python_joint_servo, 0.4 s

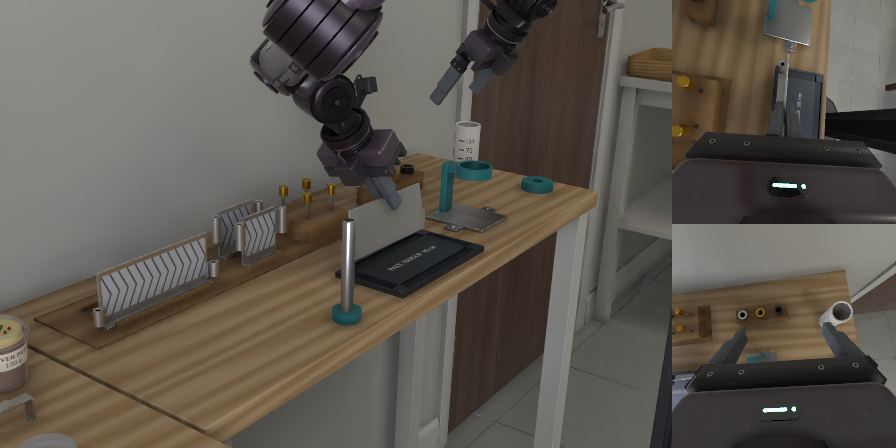R joints -15 68 -20 120 -24 -43 -93, 442 -310 188, 58 -3 -82, -5 -100 0, 110. L joints 33 26 -63 78 -61 -11 -150, 379 -19 83, -16 -56 -81, -98 -1 20, 3. Torso joints 916. Base. Camera -309 1037 503, 56 -75 -34, -80 -60 2
right.servo_j([-0.260, 1.194, -0.346, 2.094, -0.410, -0.756, -1.621])
right.gripper.move(0.110)
left.servo_j([0.569, 0.448, -1.105, 1.362, -1.057, -0.199, -2.614])
left.gripper.move(0.003)
torso.move(0.916)
base.move(0.000, 0.000, 0.000)

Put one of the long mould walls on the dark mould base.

left.servo_j([0.562, 0.452, -1.109, 1.363, -1.042, -0.199, -2.627])
left.gripper.move(0.000)
